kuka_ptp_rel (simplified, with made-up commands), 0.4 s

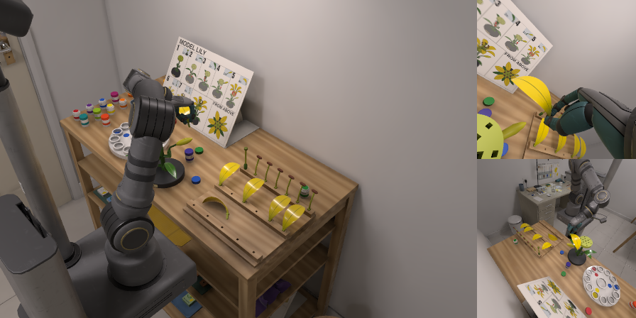R joints 14 22 73 105 110 -75 -79, 432 238 241, 12 -8 -99, 93 -35 14, 0, tips 19 35 103, 18 52 104, 5 29 64. Torso joints 592. Base. Camera -238 -669 1022, 54 55 -64, 71 -70 0

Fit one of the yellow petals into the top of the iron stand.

PTP_REL {A1 19.37, A2 4.02, A3 19.94, A4 6.89, A5 1.38, A6 21.91, A7 -7.60}
